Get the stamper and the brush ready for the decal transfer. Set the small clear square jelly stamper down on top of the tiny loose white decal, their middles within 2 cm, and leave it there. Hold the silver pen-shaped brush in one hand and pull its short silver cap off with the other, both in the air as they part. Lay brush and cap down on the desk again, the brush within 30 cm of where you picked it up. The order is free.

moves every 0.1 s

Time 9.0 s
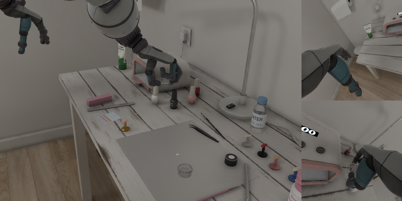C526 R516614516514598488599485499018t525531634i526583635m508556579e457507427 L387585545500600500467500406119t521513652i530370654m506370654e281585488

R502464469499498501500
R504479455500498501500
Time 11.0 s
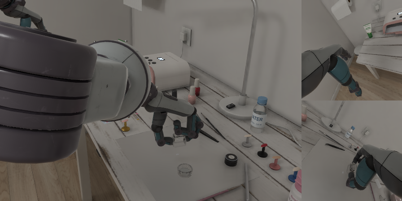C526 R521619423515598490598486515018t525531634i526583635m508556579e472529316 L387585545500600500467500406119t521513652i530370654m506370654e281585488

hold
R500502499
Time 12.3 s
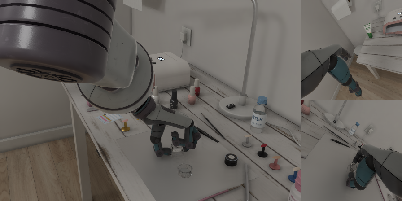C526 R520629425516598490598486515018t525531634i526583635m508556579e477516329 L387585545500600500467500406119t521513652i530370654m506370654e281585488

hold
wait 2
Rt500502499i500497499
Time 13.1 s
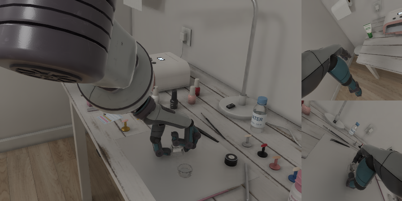C526 R520629425515598490598486515020t525531634i526585636m508556579e477516329 L387585545500600500467500406119t521513652i530370654m506370654e281585488

Rt500498500
Rt500494500i499505500m500500501
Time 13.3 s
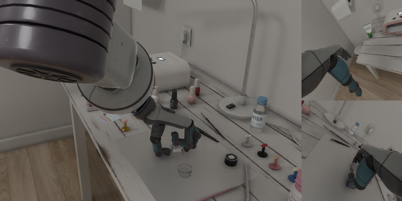C526 R520629425515598490598486515021t524529634i526585636m508556579e477516329 L387585545500600500467500406119t521513652i530370654m506370654e281585488

Rt500494500i499507499m500499506
Rt500497500i499505499m500498509
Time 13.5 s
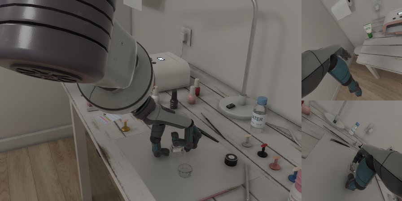C526 R520629425516598490598486515027t524525634i525589636m508555581e477516329 L387585545500600500467500406119t521513652i530370654m506370654e281585488

Rm500498509
Rm500500507
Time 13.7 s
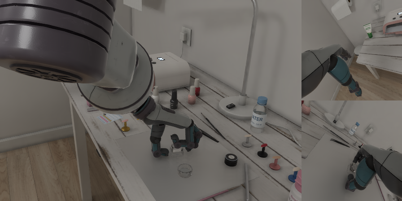C526 R520629425516598490598486515028t524525634i525591635m508554588e477516329 L387585545500600500467500406119t521513652i530370654m506370654e281585488

Rm500501505
hold
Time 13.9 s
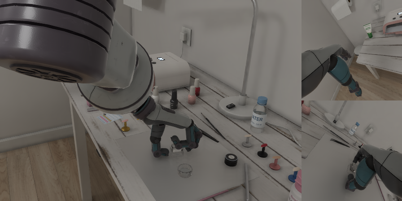C526 R520629425516598490598486515028t524525634i525591635m508554591e477516329 L387585545500600500467500406119t521513652i530370654m506370654e281585488

hold
R500497501
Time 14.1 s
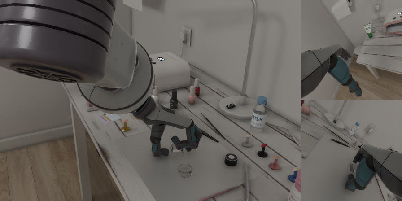C526 R520629425516598490598486515028t524525634i525591635m508555592e477516329 L387585545500600500467500406119t521513652i530370654m506370654e281585488

R499492501
R498484501
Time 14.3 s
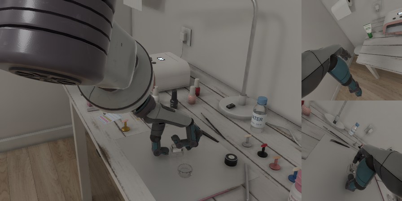C526 R520627425516598490598486515028t524525634i525591635m508555592e476517328 L387585545500600500467500406119t521513652i530370654m506370654e281585488

R498474500501500500500
R505473494502502501500
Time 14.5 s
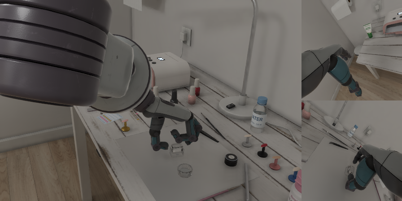C526 R520622426516598490598486515028t524525634i525591635m508555592e474523322 L387585545500600500467500406119t521513652i530370654m506370654e281585488

R518481482505506502500
R531492472507509503500e480540465
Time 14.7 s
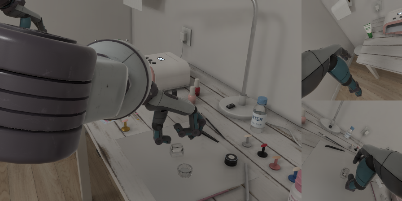C526 R523617423514599493599487511028t524525634i525591635m508555592e471532314 L387585545500600500467500406119t521513652i530370654m506370654e281585488

R538501466508510503500e480534469
R540505465508510503500e482528475
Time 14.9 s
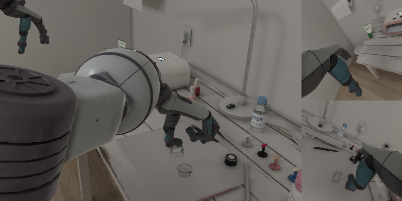C526 R530617416511599498599489503028t524525634i525591635m508555592e466539308 L387585545500600500467500406119t521513652i530370654m506370654e281585488

R539508464508510503500e483526479
R540506465508510503500e486520484
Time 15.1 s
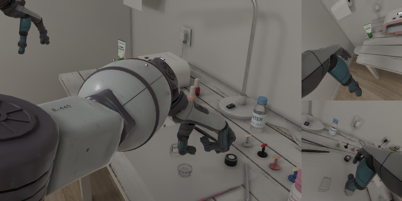C526 R538619409508600503600492496028t524525634i525591635m508555592e463545303 L387585545500600500467500406119t521513652i530370654m506370654e281585488

R540506465508510503500e488516487
R538506467508510502500e490515491
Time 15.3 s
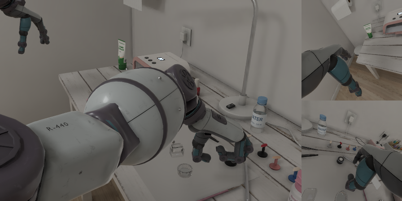C526 R546620401506600508599495488028t524525634i525591635m508555592e460548300 L387585545500600500467500406119t521513652i530370654m506370654e281585488

R534506470507509502500e492512493
R527505476506507502500e495508496
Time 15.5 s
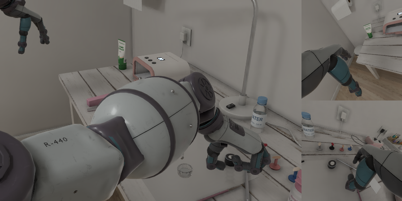C526 R554621395504599513598498481028t524525634i525591635m508555592e458551299 L387585545500600500467500406119t521513652i530370654m506370654e281585488

R518503483504505501500
R509501491502503500500
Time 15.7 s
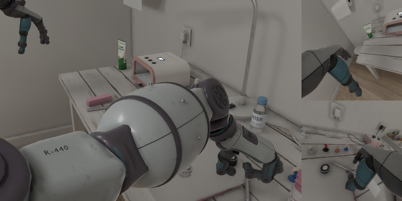C526 R558622391503599517597500478028t524525634i525591635m508555592e458552299 L387585545500600500467500406119t521513652i530370654m506370654e281585488

R503501496
hold
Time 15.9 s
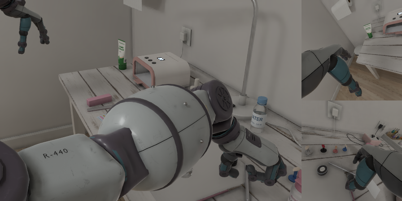C526 R559622390504598517597501476028t524525634i525591635m508555592e458553298 L387585545500600500467500406119t521513652i530370654m506370654e281585488

hold
hold
hold
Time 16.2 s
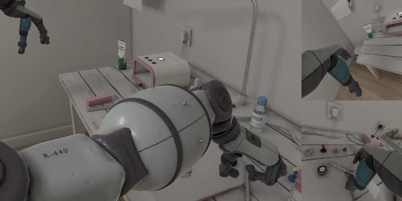C526 R559622390504598517597500476028t524525634i525591635m508555592e458553298 L387585545500600500467500406119t521513652i530370654m506370654e281585488

R501504504t500502500i500498500
R502508508t500506500i501495500
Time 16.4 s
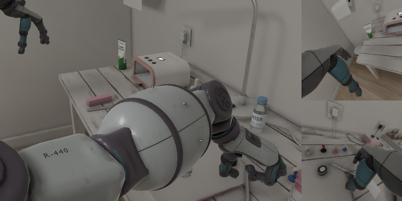C526 R559623391504598517597500477028t524525634i525591635m508555592e458552299 L387585545500600500467500406119t521513652i530370654m506370654e281585488

R504512512t500509499i501492500
R504516513t500511499i501490500
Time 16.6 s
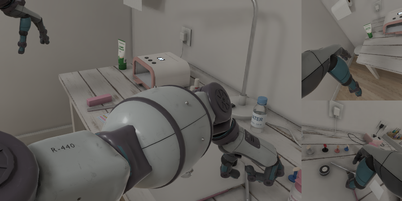C526 R559625393504598517597500476020t524530633i525587635m508555592e460552301 L387585545500600500467500406119t521513652i530370654m506370654e281585488

R503515509t500499500i500499500
R501513504t500499499i500499499m500500498
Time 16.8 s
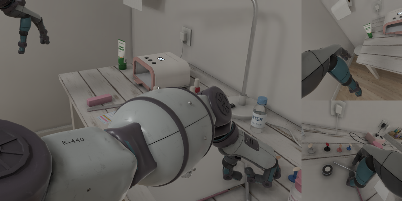C526 R560629395504599517597500476013t524535633i526582635m508555592e461551304 L387585545500600500467500406119t521513652i530370654m506370654e281585488

R500510501t500496500i500498500m500500501
R500508500t500502500i501496500m500500501
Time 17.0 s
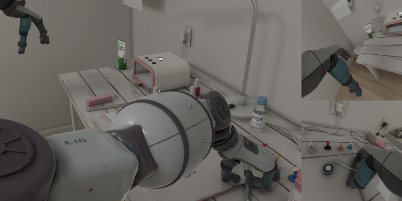C526 R560631396504599517597500477016t524532633i526582635m508555592e461552305 L387585545500600500467500406119t521513652i530370654m506370654e281585488

R500505500t500504501i501496501
R500504500e501496500
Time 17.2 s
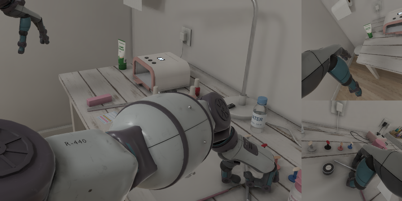C526 R560631396504598517597500477014t524533633i526580635m508555593e461552305 L387585545500600500467500406119t521513652i530370654m506370654e281585488

Rt500504500e501497500
Rt500503500
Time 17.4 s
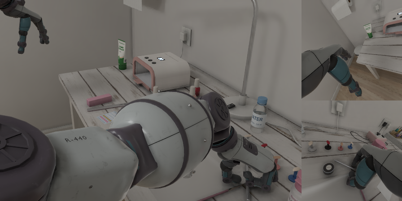C526 R560631396504598517597500477011t525536633i527579635m508555593e462551305 L387585545500600500467500406119t521513652i530370654m506370654e281585488

hold
Rt500499500i500498499
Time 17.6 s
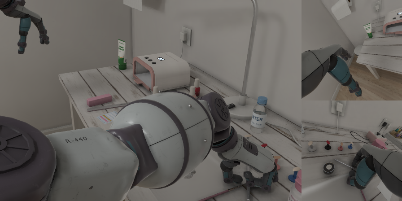C526 R560631396504598517597500477009t525537632i527578635m508555593e462551305 L387585545500600500467500406119t521513652i530370654m506370654e281585488

Rt500501500i500496499m500500497
Rt500503499i500494498m500499496
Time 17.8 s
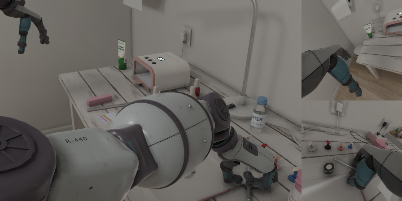C526 R560632396504598517597500477008t525537632i527576634m508555592e462551305 L387585545500600500467500406119t521513652i530370654m506370654e281585488

Rt500501501i500498500
R501501499t499501500i500498500m500500496
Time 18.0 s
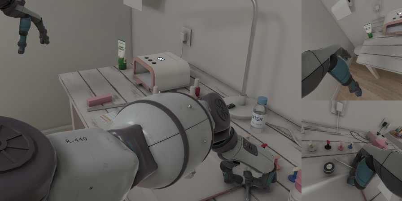C526 R560632396504598517597500477005t525539631i527573634m508554589e462551305 L387585545500600500467500406119t521513652i530370654m506370654e281585488

R501499499t499501501m500500496
Rt499500501i500500501m500500505
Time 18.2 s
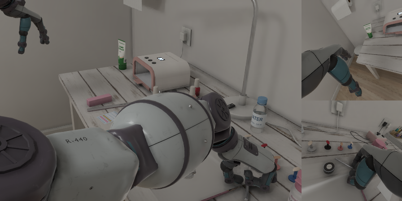C526 R560631396504598517597500476004t524539632i527573634m508554587e462551305 L387585545500600500467500406119t521513652i530370654m506370654e281585488

R500500500t500503501i500497501m500500506
Rt500505501i500497501
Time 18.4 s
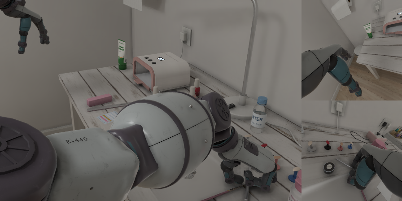C526 R560631396504598517597500476003t524539632i527573635m508554591e462551305 L387585545500600500467500406119t521513652i530370654m506370654e281585488

Rt500505501i501496501
Rt500504500i501495500
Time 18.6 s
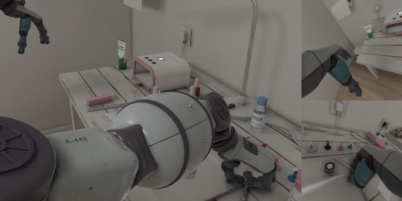C526 R560631396504598517597500476000t525543633i527570635m508554592e462551305 L387585545500600500467500406119t521513652i530370654m506370654e281585488

Rt500504500i501495500
Ri500495499
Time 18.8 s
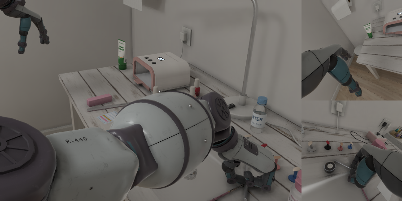C526 R560631396504598517597500477000t525544633i528567636m508554593e462551305 L387585545500600500467500406119t521513652i530370654m506370654e281585488

R500500500t500501500i500498499
R500498500t500503499i500496498m500500497
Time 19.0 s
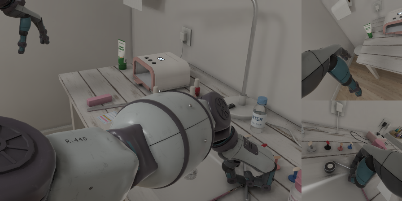C526 R560631396504598517597500476000t524545633i528566636m508554593e462551305 L387585545500600500467500406119t521513652i530370654m506370654e281585488

R500496500t500504498i501496498m500499496
R500493500
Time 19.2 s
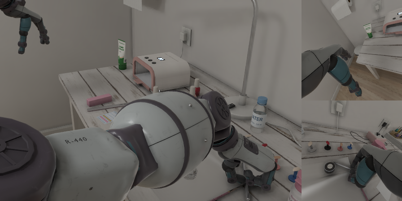C526 R560630396504598517597500477000t524545633i528566636m509554590e461551304 L387585545500600500467500406119t521513652i530370654m506370654e281585488

R500489500m500500496
R500484500m500500496
